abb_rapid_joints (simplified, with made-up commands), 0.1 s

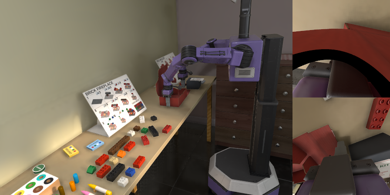R joints 88 54 71 100 -71 -83 89, 496 -260 32, 0 0 -100, -32 -95 0, 0. L joints 102 19 47 83 -54 -63 64, 539 119 16, 1 0 -100, -11 -99 0, 13. Torso joints 739. Base. Camera 167 1484 624, 35 -87 -36, -94 -33 -10
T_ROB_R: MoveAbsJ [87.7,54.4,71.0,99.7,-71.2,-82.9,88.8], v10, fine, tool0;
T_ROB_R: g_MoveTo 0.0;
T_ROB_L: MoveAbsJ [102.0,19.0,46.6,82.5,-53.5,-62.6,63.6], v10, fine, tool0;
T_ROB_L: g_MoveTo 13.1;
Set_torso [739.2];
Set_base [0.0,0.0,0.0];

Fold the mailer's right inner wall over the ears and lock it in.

T_ROB_R: MoveAbsJ [86.0,55.2,70.2,98.0,-73.1,-80.1,88.0], v150, fine, tool0;
T_ROB_L: MoveAbsJ [100.8,18.7,46.7,81.3,-53.3,-62.5,62.8], v50, fine, tool0;
T_ROB_L: g_MoveTo 3.2;
